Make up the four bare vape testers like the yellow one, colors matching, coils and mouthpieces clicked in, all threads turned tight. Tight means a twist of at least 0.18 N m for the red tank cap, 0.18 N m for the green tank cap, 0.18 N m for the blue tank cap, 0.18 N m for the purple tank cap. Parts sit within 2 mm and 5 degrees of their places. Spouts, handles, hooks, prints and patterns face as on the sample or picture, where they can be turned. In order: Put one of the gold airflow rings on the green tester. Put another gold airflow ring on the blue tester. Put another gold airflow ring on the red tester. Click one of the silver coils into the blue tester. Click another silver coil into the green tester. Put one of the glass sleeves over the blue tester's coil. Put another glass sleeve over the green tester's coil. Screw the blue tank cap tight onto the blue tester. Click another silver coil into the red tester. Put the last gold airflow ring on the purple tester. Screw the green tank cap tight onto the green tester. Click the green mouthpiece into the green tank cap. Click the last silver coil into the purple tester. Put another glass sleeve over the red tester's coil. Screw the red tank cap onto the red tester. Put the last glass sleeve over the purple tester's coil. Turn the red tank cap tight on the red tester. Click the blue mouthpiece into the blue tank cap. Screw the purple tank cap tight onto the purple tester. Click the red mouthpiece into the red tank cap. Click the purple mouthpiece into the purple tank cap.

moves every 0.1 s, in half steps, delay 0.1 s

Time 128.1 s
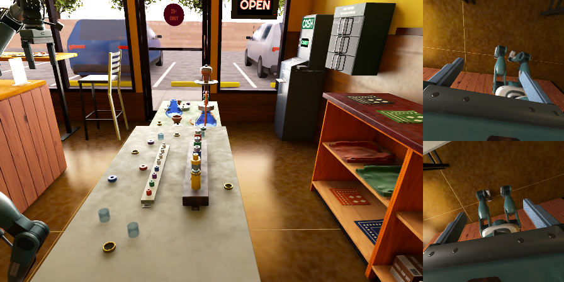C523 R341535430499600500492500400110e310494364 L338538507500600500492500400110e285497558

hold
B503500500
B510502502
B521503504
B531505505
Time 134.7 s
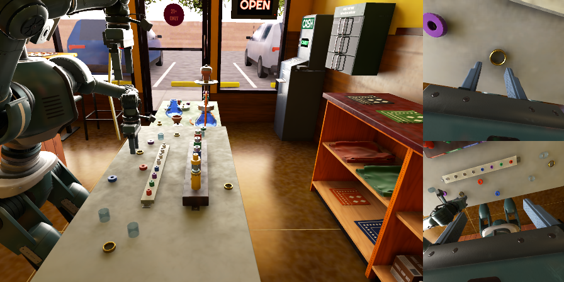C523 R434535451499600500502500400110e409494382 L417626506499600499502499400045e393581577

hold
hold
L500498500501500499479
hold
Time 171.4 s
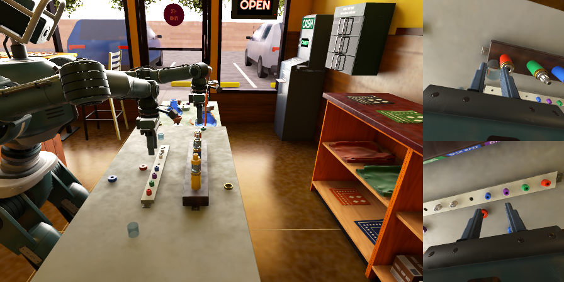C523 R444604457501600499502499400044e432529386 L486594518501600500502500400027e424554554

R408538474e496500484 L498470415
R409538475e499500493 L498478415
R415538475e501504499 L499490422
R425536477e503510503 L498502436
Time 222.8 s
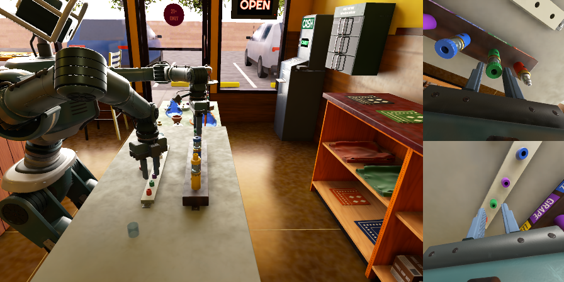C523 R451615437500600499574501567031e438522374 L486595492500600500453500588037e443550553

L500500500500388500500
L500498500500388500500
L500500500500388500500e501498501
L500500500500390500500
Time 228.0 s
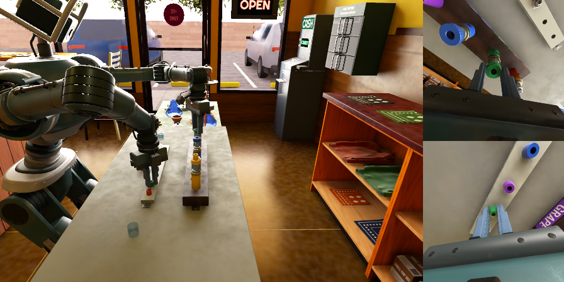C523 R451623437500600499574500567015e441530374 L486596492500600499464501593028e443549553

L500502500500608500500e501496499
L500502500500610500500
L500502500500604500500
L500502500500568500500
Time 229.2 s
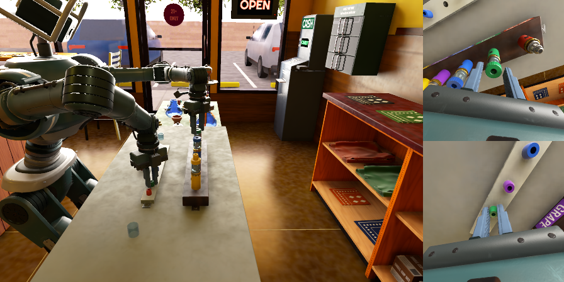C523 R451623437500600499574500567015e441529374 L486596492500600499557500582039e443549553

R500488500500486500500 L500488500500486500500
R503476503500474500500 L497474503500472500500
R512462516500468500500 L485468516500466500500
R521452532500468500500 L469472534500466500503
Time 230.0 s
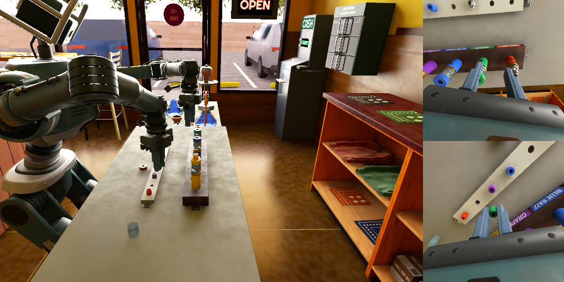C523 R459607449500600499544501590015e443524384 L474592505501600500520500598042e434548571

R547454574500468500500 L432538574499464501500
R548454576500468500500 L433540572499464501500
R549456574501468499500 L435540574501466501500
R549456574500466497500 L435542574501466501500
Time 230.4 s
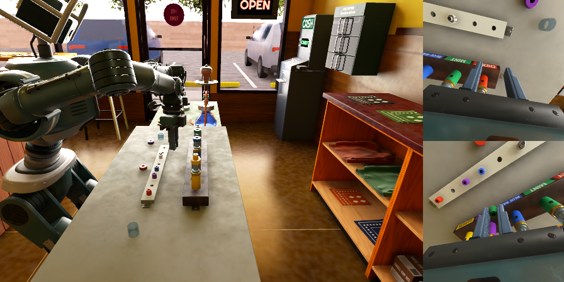C523 R470597466499600499521501598015e447524399 L460600521500600499494501600042e418552586

R551458576499466499500 L435544574500464500500
R551462576500468500500 L436544572500464500500
R549468574501468499500 L441542568501466501500
R546474564501468499500 L447538560501466501500
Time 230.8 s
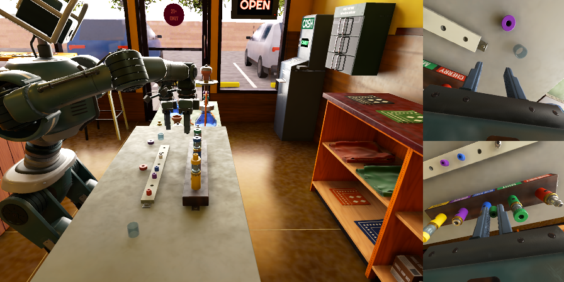C523 R481588482499600499496501600015e448526418 L446609537500600500467500594042e397554597

R532488547501468499500 L460528545500466500500
R520500528501470499500 L475518526500468500500
R511504512500480497500 L488508511500480500500
hold
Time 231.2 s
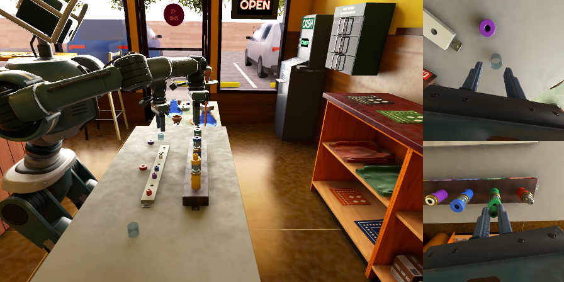C523 R487586491499600500473500596015e447529428 L438615545500600500446500584042e387553600

R501500499500500500500
hold
hold
R500508500
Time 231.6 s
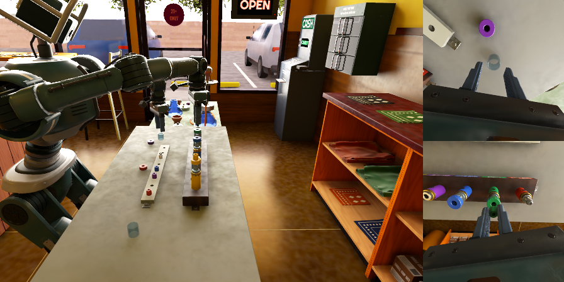C523 R487586491500600500472500596015e447529428 L438615546500600500445500583042e387553600

R500514500
R500518500
R499516499
R499518499
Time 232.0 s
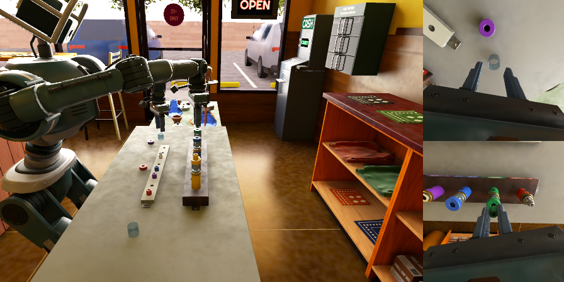C523 R487589491500600499472500596015e448531427 L438615546500600500445500583042e387553600

R500520500
R501522501 L500502500
R500526500
R499530499
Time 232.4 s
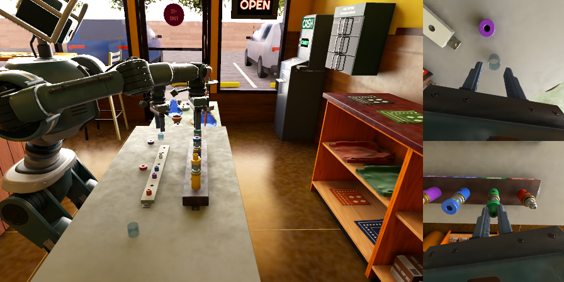C523 R487592491500600500473500596015e448532427 L438615546500600500445500583042e387553600

R499540499
R499544499
hold
R499536499
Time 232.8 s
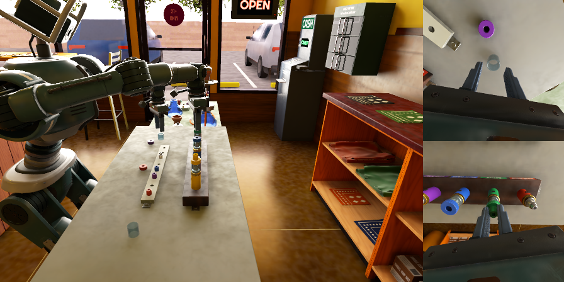C523 R487592491501600500473500596015e448532427 L437615545501600500445500583042e387553600

R499526499
R499514499
R499506499
R499504499
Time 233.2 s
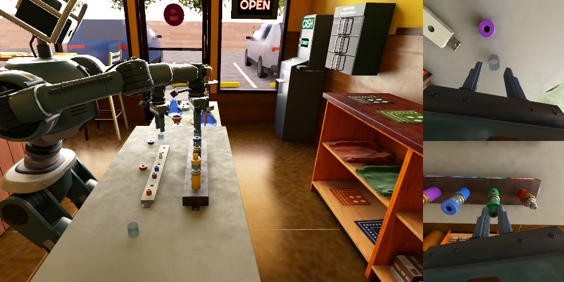C523 R487592491501600500473500596015e448532427 L438615546500600500445500583042e387553600

hold
hold
R499504499499500501510
hold
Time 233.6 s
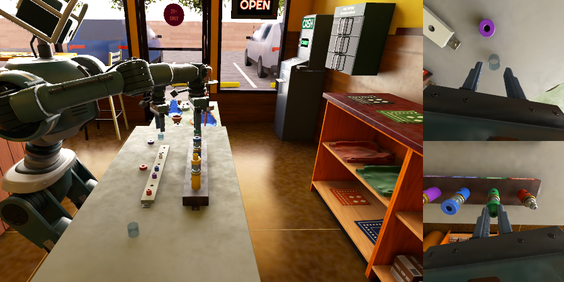C523 R487592491500600500473500596020e448532427 L438615546500600500445500583042e387553600

R500502500
hold
R500492500500492500500
R500480500500480500500
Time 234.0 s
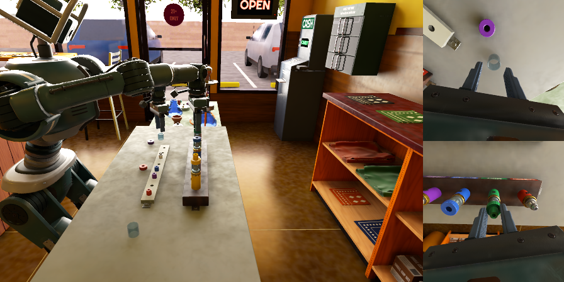C523 R487592491500600499470501595025e448532427 L438615546500600500445500583042e387553600

R494468500500472500500
R483462499500470500500
R461476496500470500503
R437504493500470500500e501480466
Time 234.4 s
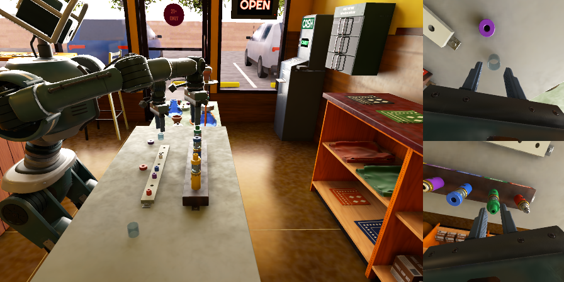C523 R482585490500600499450500587028e448528424 L438615546500600500445500583042e387553600

R422534493500470500500e504490463
R417552492500470500500
R417562492500470503500
R421566491500470503500
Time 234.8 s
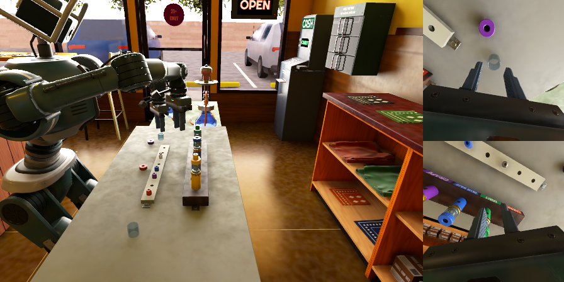C523 R465595489500600499432501573028e449528418 L438615546500600500445500583042e387553600

R427568491500470500500
R434568493500470500500
R451558497500470500500
R472542499500470500500
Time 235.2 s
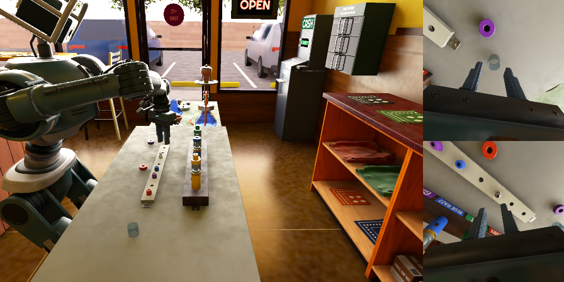C523 R451610488501600499417501556028e450533417 L438615546500600500445500583042e387553600

R487524498500478500500
R496510498500490503500
hold
R501498501500500500500
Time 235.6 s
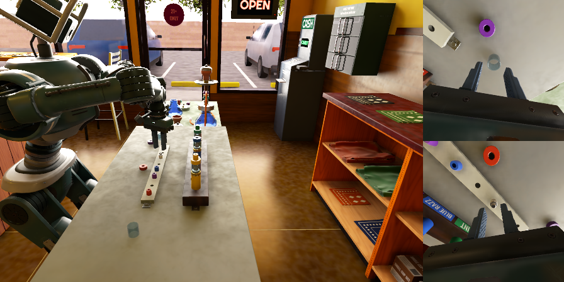C523 R450613487500600499412500547028e451535417 L438615546500600500445500583042e387553600

hold
R500506500 L500506500
R500518500 L500516500
R500530500 L500528500
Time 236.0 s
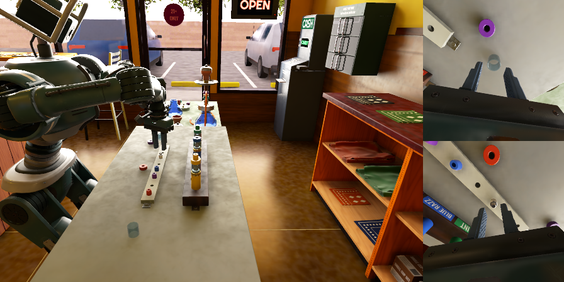C523 R450614488500600499412501547028e451536417 L438616546500600500445500583042e387553600

R500540500 L500538500
R500538500 L501536501
R500528500 L500526500
R500516500 L500514500
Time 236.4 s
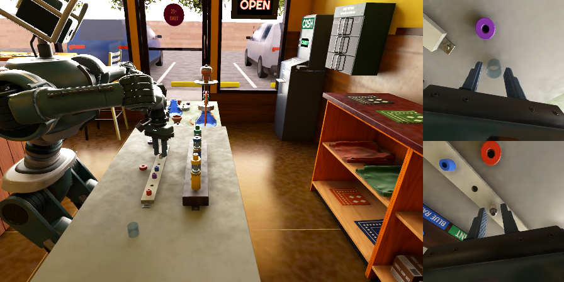C523 R450622488500600499412501547028e451540418 L438623546500600500445500583042e388555600

R500508500 L500506500
R500502500
hold
R500500500500500500472 L500500500500500500480
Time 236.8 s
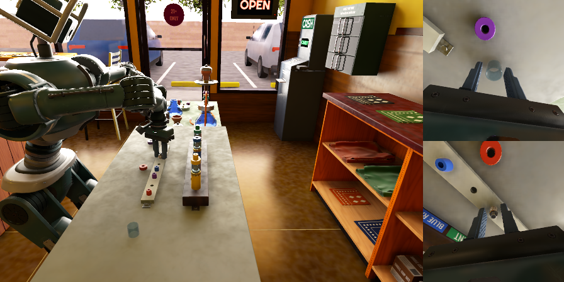C523 R450623488500600499412501547028e451541418 L438624546500600500445500583042e388555600

hold
hold
hold
hold
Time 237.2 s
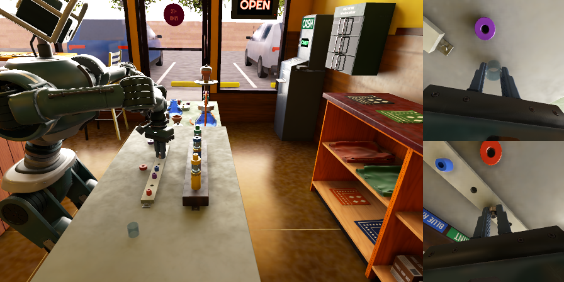C523 R450623488500600499412501547013e451541418 L438624546500600500445500583027e388555600

hold
R500492500500504500500 L501494499500492500493
R500482500500510500500 L504482496500478500504
R507470493500516500500 L518466487500468500500
R519458480500518500500 L536450475499466501500
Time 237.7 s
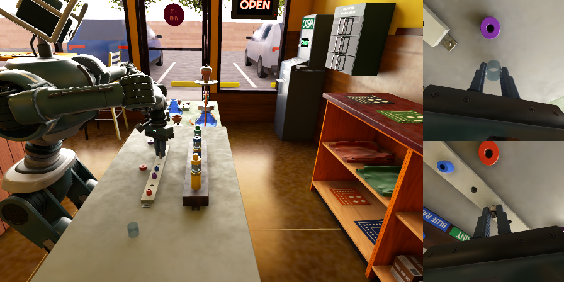C523 R450619487500600499415501553013e451539417 L440620544501600500434501575027e390555599

R535450465500518500500 L552440465500466503500e567490482
R550448451500516500500e495466447 L564436457501466501500e579490473
R558452441500516500500 L568436453501466499500e584494464
R562454437500518500500 L570440452500466500500e579490462
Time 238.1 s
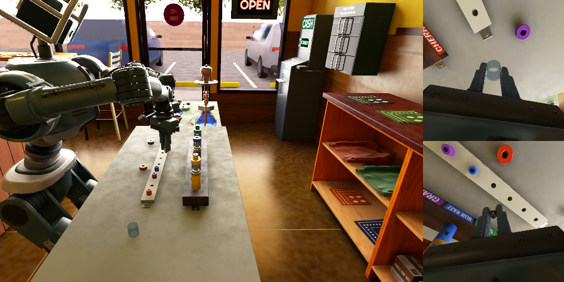C523 R460608477500600499423501564013e450532406 L453607536500600500417500555027e406554594

R563458436500518500500 L571444451500466500500e580482457
R563458436500518500500 L573446449500466500500e577482448
R565460435499516501500 L576448449500466500500
R565464435499516501500 L576452449499466499500
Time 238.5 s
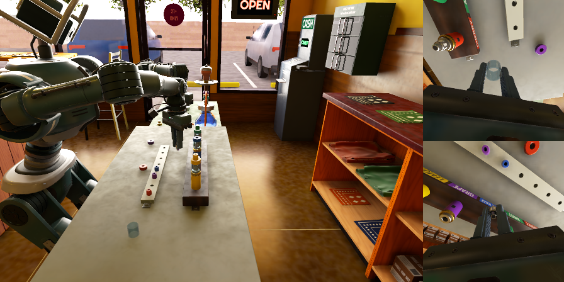C523 R474599463500600500432500573013e448529395 L469595525499600500405499532027e423550583

R563472436500518500500 L576464449500466497500
R559474440500518497500 L571474451501466499500
R547486451499516499500 L557492461501466499500
R531498469500516500500 L533510477499466499500
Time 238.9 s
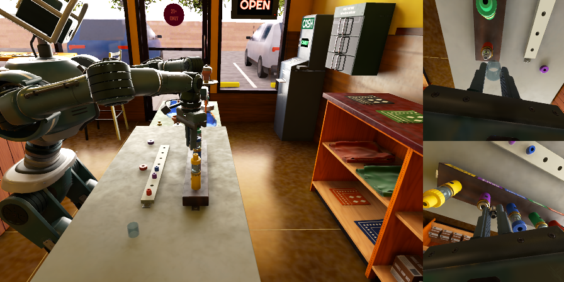C523 R486594450500600500442500581013e446528388 L483589514499600500400499507027e435547569

R516506485500514500500 L514516492499474499500
hold
hold
R500500500
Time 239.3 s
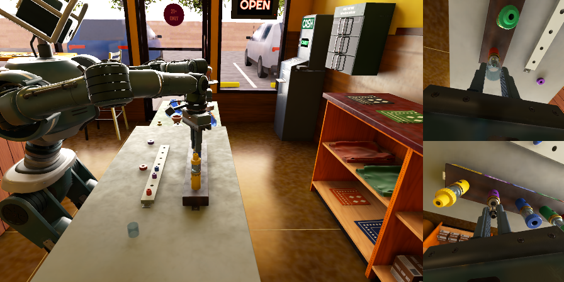C523 R488595448500600500447500585013e446529387 L485591513500600500400500495027e435548568

L500502500500500500500
R500504500 L500510500
R500510500 L499522501
R500516500 L500530503499500499500
R500518500 L500534503e495508507
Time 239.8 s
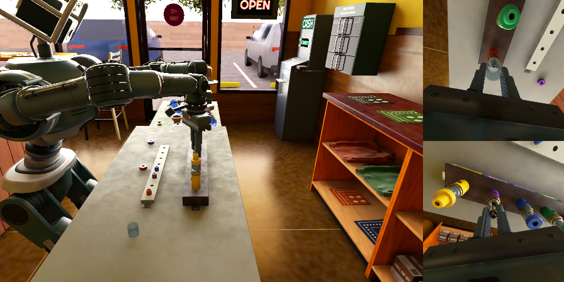C523 R488596448500600500447500585013e446530387 L485594514500600499400500495027e435550569

R499518501 L500530500
R499518501 L500522500
R500520500 L500518500
R500524500 L500520500
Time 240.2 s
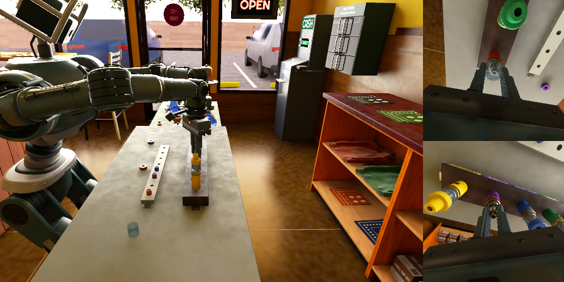C523 R488600448500600500447500585013e447532387 L485600514500600499400500495027e435552569

R500528500 L500520500
R500536500 L500524500499500501500
R500544500
R500546500
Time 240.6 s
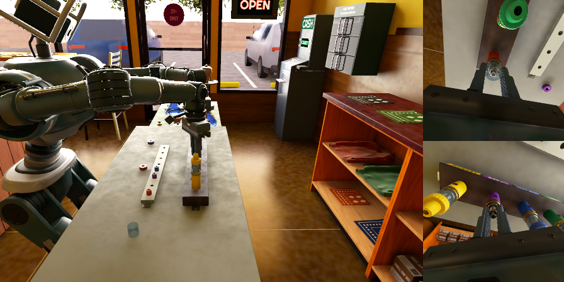C523 R488601448501600500447501585013e447533387 L485601514501600499400501495027e435552569

R500540500 L503520500
R500530500 L503512500
R500518500 L503508500
R500502500
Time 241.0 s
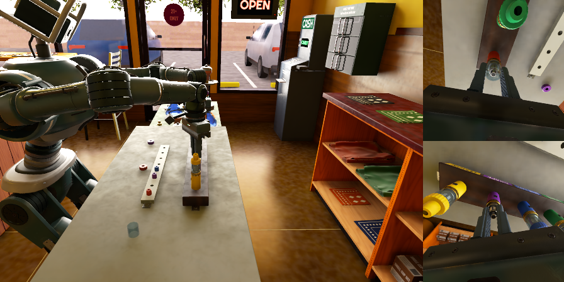C523 R488601448501600500447501585013e447533387 L485601514501600499400500495027e435552569

R500494500
R500492500
hold
hold
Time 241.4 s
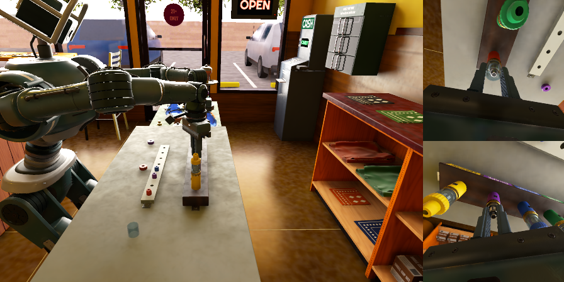C523 R488601448500600500447500585013e447532387 L485601514500600499400500495027e435552569

R500492500499500501510 L501508501500500500510
hold
hold
hold
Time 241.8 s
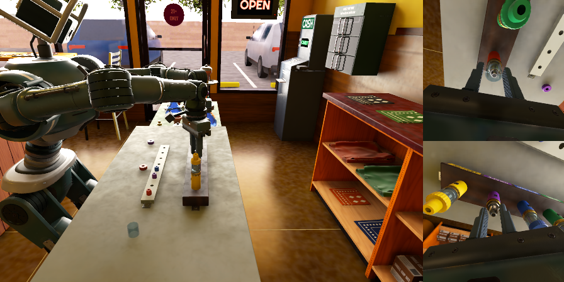C523 R488600448500600500447501585023e447532387 L485602514500600499400500495037e435552569

R499496499500494500500 L499494499500492500500
R500486500500482500500 L499484499500478500500
R496476498500474500500 L499472499500468500500
R492466494500470500500 L497460497500464500500
